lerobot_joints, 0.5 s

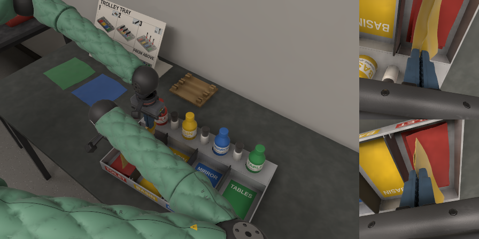R joints 69 58 -95 135 55 -80 76, 535 -206 136, 18 2 -98, -9 100 0, 2. L joints 85 8 -106 94 84 -74 93, 675 -194 133, 0 0 -100, -9 100 0, 3. Torso joints 794. Base. Camera 207 -701 922, 52 41 -75, 62 -79 0
{"right_j1.pos": 69.4, "right_j2.pos": 58.2, "right_j3.pos": -95.3, "right_j4.pos": 135.5, "right_j5.pos": 55.5, "right_j6.pos": -79.6, "right_j7.pos": 75.8, "right_grip.pos": 2, "left_j1.pos": 85.3, "left_j2.pos": 8.4, "left_j3.pos": -105.8, "left_j4.pos": 94.5, "left_j5.pos": 83.6, "left_j6.pos": -74.0, "left_j7.pos": 93.0, "left_grip.pos": 2, "t1.pos": 794.3, "forward.pos": 0.0, "left.pos": 0.0, "turn_left.pos": 0.0}

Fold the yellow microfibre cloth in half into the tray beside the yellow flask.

{"right_j1.pos": 68.1, "right_j2.pos": 61.6, "right_j3.pos": -95.8, "right_j4.pos": 134.3, "right_j5.pos": 54.3, "right_j6.pos": -76.7, "right_j7.pos": 72.2, "right_grip.pos": 4, "left_j1.pos": 84.1, "left_j2.pos": 5.0, "left_j3.pos": -106.3, "left_j4.pos": 90.5, "left_j5.pos": 83.3, "left_j6.pos": -73.1, "left_j7.pos": 92.8, "left_grip.pos": 4, "t1.pos": 794.7, "forward.pos": 0.0, "left.pos": 0.0, "turn_left.pos": 0.0}
